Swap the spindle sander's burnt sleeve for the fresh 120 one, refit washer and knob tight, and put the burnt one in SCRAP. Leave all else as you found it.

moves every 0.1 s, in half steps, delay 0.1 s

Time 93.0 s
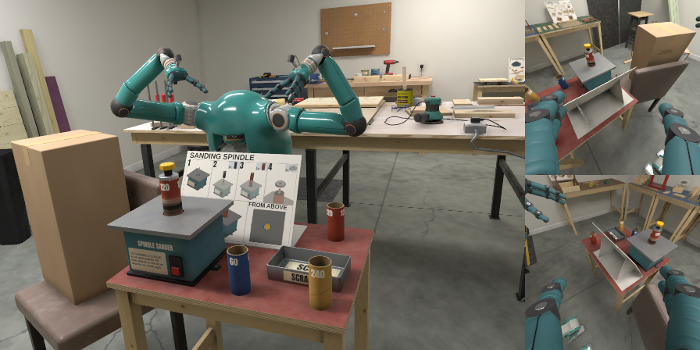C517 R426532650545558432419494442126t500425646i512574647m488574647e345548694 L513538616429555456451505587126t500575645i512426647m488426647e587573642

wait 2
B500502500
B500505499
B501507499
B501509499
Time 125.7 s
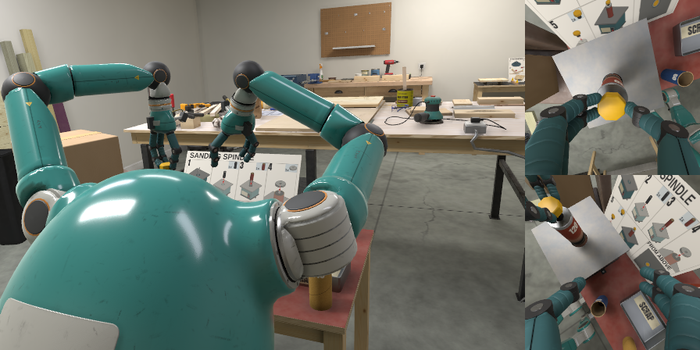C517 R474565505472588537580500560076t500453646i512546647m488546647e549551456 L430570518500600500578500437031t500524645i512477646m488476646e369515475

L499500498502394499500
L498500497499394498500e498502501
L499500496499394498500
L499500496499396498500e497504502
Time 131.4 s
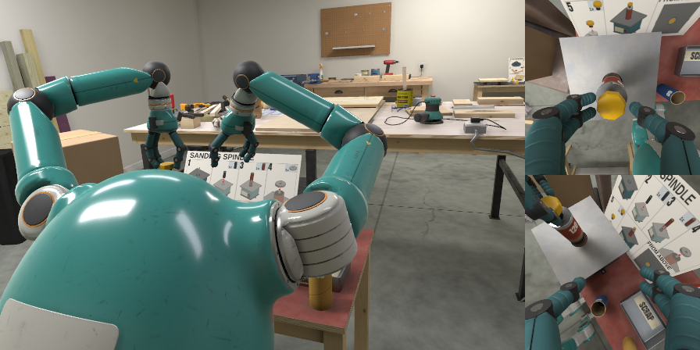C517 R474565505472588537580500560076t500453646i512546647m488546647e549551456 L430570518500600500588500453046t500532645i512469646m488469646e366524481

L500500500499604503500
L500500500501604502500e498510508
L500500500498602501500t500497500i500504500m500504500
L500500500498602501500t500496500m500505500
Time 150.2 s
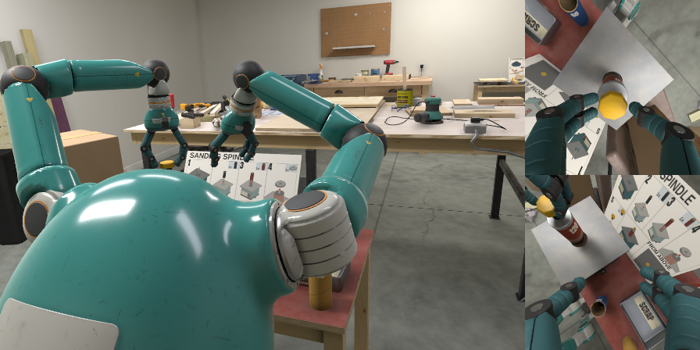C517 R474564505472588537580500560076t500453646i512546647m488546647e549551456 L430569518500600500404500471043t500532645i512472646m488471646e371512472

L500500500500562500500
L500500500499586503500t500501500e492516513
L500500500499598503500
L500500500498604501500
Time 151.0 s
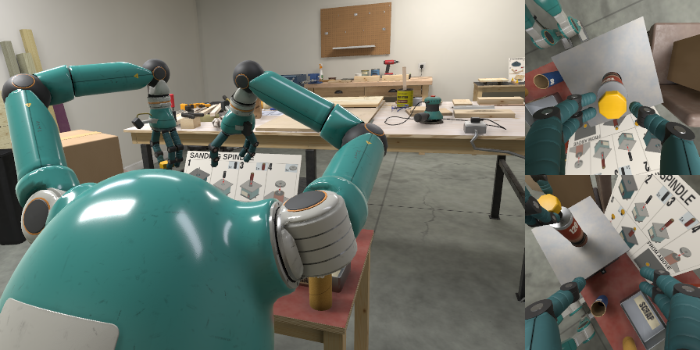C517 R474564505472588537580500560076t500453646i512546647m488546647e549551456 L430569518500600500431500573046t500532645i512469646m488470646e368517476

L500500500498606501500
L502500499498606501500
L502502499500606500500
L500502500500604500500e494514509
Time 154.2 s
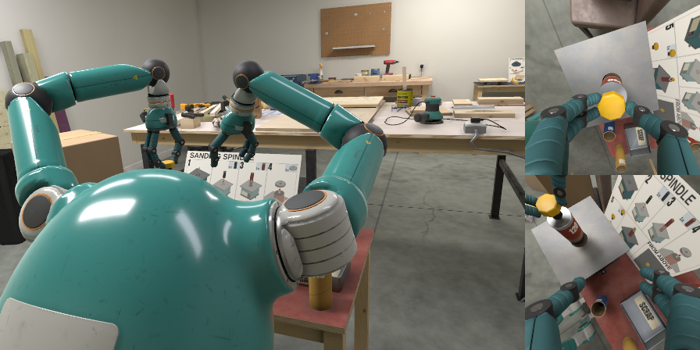C517 R474564505472588537580500560076t500453646i512546647m488546647e549551456 L429568519500600500558500581032t500526646i512477647m488476646e367521479

L502496499501398497500e501494494
L502496499503398498500
L502496499502396499500
L502496499502398499500
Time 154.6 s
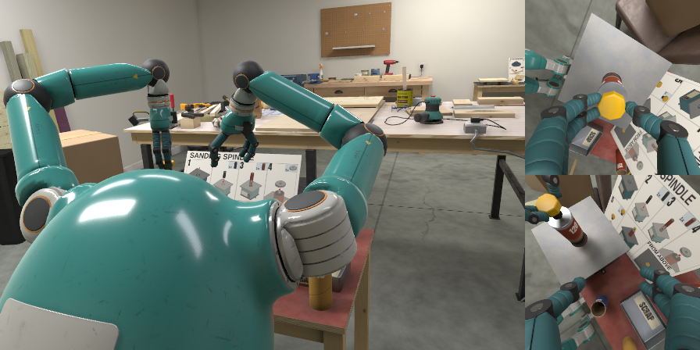C517 R474565505472588537580500560076t500453646i512546647m488546647e549551456 L429568518500600500494500600032t500526646i512477647m488476646e368518478

L502498499501398497500e503490493
L503498501501398497500
L503496501502398499500
L503496501502396499500e508486490
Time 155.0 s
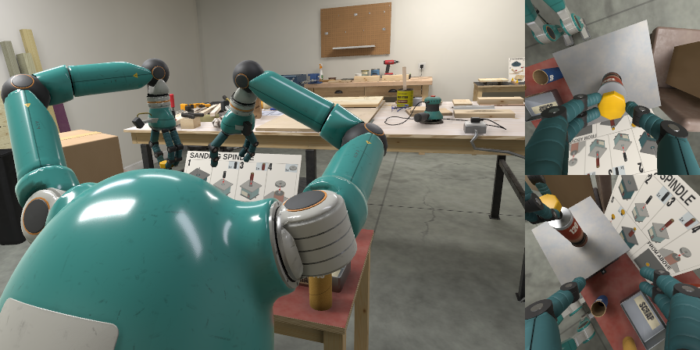C517 R474564505472588537580500560076t500453646i512546647m488546647e549550456 L429568518500600500420500560032t500526646i512477647m488476646e368516476

L501498502502398499500
L500498500500410500500
L500500500500426500500
L499500503502456499500
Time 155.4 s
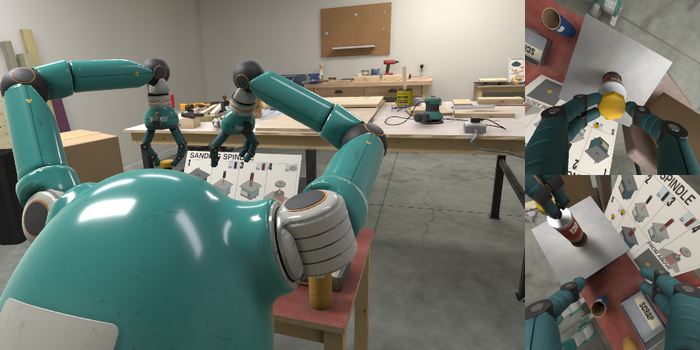C517 R474564505472588537580500560076t500453646i512546647m488546647e549551456 L430568518499600500400499491032t500526646i512477647m488476646e370512473

hold
L500500500t500490497i500507498m500506499
Lt500488496m500507498
L500498500t500491497i500506498m500505499
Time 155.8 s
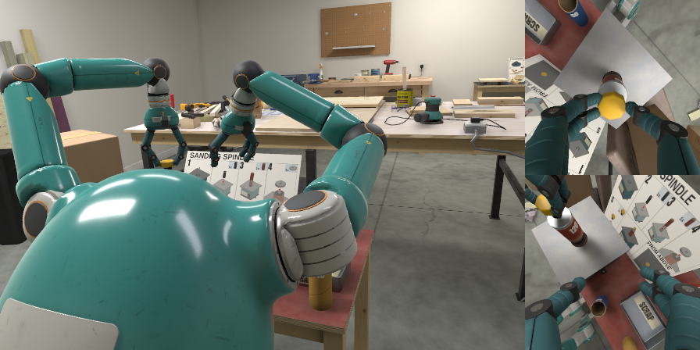C517 R474564505472588537580500560076t500453646i512546647m488546647e549551456 L430568518500600500404500472032t500526646i512477647m488476646e371511472

L500492500500502500500t500492497i500506498
L497484499500506500500
L487476495500512500500t500492498
L469472487500516500500e469514497
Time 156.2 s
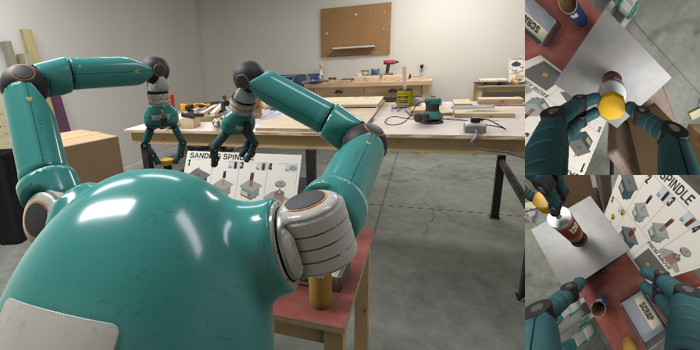C517 R474564505472588537580500560076t500453646i512546647m488546647e549551456 L430567518500600500404500473033t500526645i512476647m488475647e371511472

L447480478498516501500
L428492472498516501500
L424506470500518500500
L426520470500518500500t500491497i500507498m500507498
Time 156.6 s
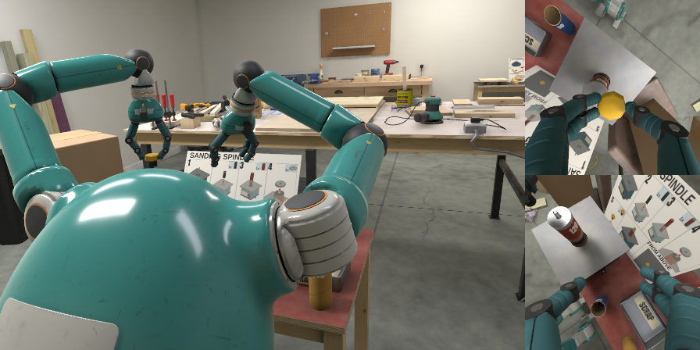C517 R474564505472588537580500560076t500453646i512546647m488546647e549551456 L419562514500600500401500486033t500526645i512476647m488475647e360517470

L440538476498518501500t500489497i500508498m500508498
L457556483498518501500t500488496i500509497
L474576491499518503500m500509498
L488590496499518503500
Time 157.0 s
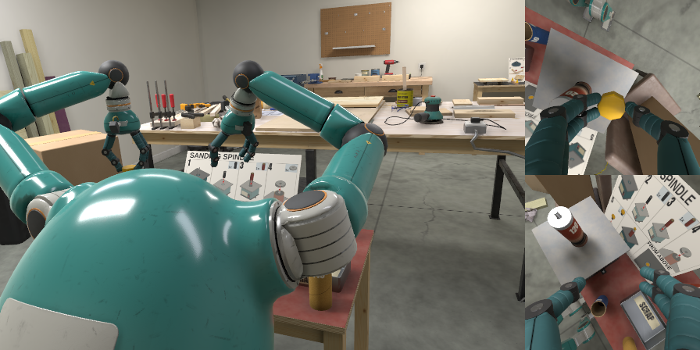C517 R474564505472588537580500560076t500453646i512546647m488546647e549551456 L406570508501600500400501500032t500525645i512476647m488476646e345534471

L497592499498516501500t500489497
L500588500500516500500
L500572500500512500500
L500550500500508500500
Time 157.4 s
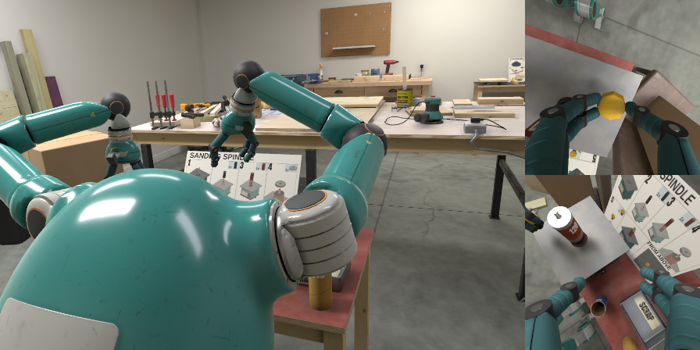C517 R474564505472588537580500560076t500453646i512546647m488546647e549551456 L404589508500600500401500513032t500525645i512477646m488476647e340546473

L500528500
L500514500
hold
hold
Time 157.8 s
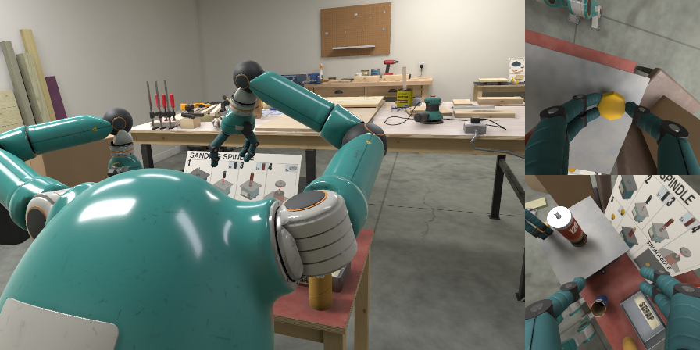C517 R474564505472588537580500560076t500453646i512546647m488546647e549551456 L404597508500600500401500516032t500525645i512477646m488476647e339549473

hold
Lt500494499i500504499m500504499
Lt500501500i500501500m500501500
Lt500501500i500498500m500498500
Lt500502500i500497500m500497500
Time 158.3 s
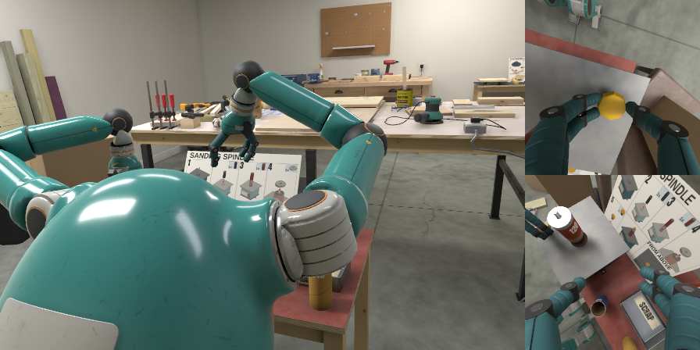C517 R474564505472588537580500560076t500453646i512546647m488546647e549551456 L404597508500600500401500516033t500526646i512476646m488475647e339549473

Lt500503500i500496500m500496500
Lt500504500i500496500m500496500
Li500496500
hold
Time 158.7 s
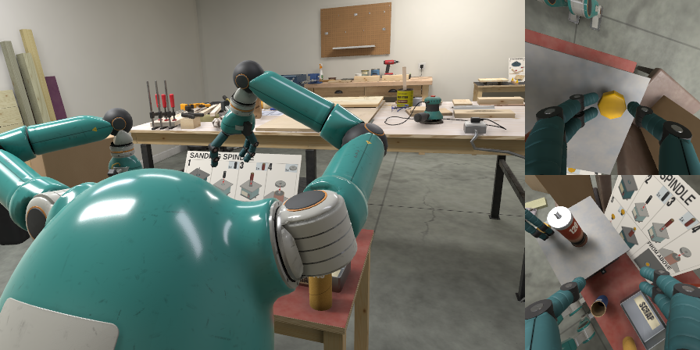C517 R474564505472588537580500560076t500453646i512546647m488546647e549551456 L404597508500600500401500516040t500530646i512473647m488472647e339549473

hold
Lm500499500
L500494500t500508500i500492500m500492500
L500482500t500509500i500491500m500491500
L500458500
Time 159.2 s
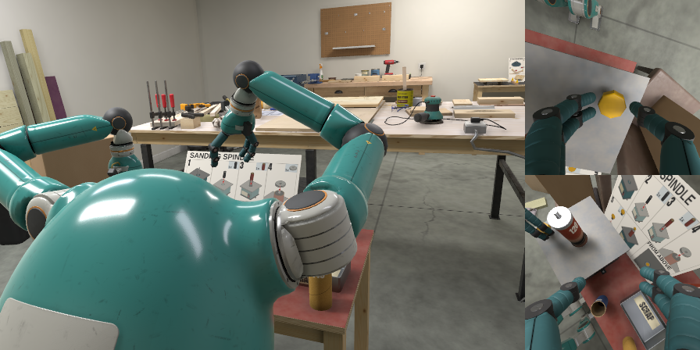C517 R474564505472588537580500560076t500453646i512546647m488546647e549551456 L404596508500600500401500516051t500535646i512467647m488467647e339549473

L500432500
L502414499
L504406499
L515414504
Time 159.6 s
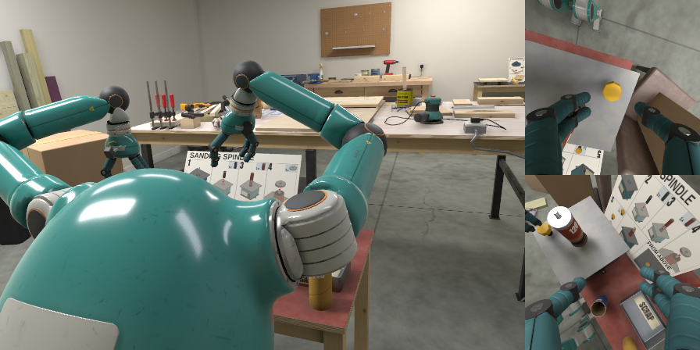C517 R474564505472588537580500560076t500453646i512546647m488546647e549551456 L404583508500600500401500516061t500540646i512462647m488462647e341543472

L530432511e541422489
L550454519e556420493
L570474528
L579490534
